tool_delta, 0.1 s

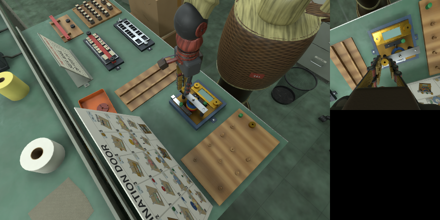R 52 537 378, 1 100 0, 38 0 -92, 22. Base. Camera 635, -4 88 47, 100 4 0

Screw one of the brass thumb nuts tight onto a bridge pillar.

R500500501500500523478 B500500500
